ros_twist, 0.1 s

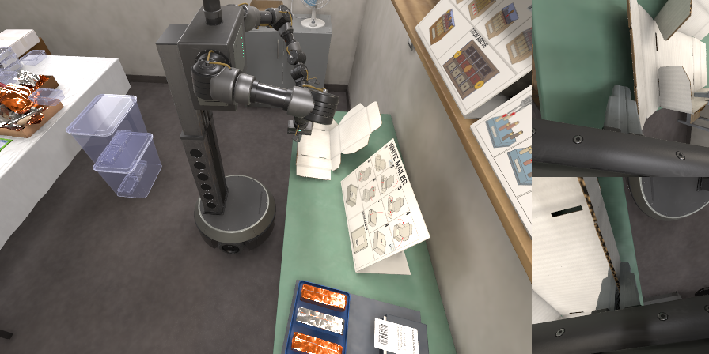R 392 -34 56, -3 26 -96, -100 3 4, 2. L 445 226 47, 27 -65 -71, -26 -76 59, 0. Base. Camera 339 -1091 978, -7 65 -75, 100 8 -2

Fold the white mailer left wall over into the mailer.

right_twist: {linear: {x: -0.011, y: 0.005, z: -0.054}, angular: {x: -0.03, y: -0.14, z: -0.01}}
right_gripper: {position: 0.000}
left_twist: {linear: {x: 0.021, y: -0.039, z: 0.066}, angular: {x: 0.00, y: 0.00, z: 0.00}}
left_gripper: {position: 0.000}
cmd_vel: {linear: {x: 0.000, y: 0.000}, angular: {z: 0.00}}
